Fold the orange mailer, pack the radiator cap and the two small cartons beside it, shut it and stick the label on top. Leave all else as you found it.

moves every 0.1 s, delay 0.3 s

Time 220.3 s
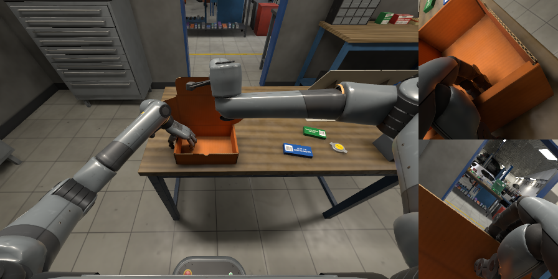C549 R506576386501586550501450586013t517530623i525560625m506560625r486558621e589544304 L469643365489599501401489497066t517494623i527411624m506413624r484412621e414600288 E500549

Rt500499500i499495500m500495500r500500499 Lm500494501
Rt502514495i499492497m500497498r500496498
Rt504530487i499485492m500494495r500495498
Rt506540479i498480489m500491494r500495498 Li500504500
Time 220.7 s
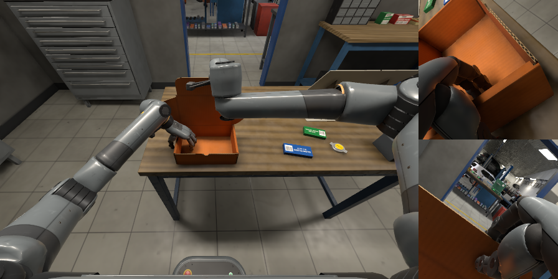C549 R506576386501586550501450586005t517533624i524555625m506553625r487554622e589544304 L469643365490599500401490497066t517494623i527411625m506412624r484412621e414599288 E500549

Ri499483491r500494497 Lm500493501
Ri499482490m500489494r501493497 Li500504501
hold
hold
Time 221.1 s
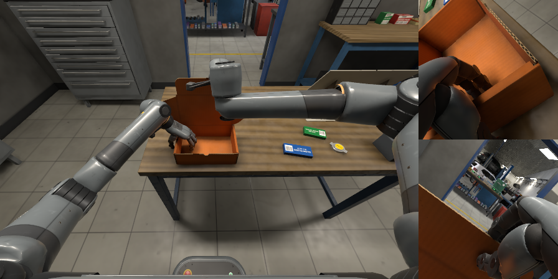C549 R506577386501587550501450587000t517537622i524551623m506552623r487553621e589544304 L469643365490599501401490497066t517494623i527411624m506413624r484412621e414600288 E500549

Lm500493501
hold
R500499501
R500498501
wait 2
R500500495508501500500
R500502489515501500500 Li500502500
R500504486518500500500e507511498
R500506487518500500500e504512498 Le502502499
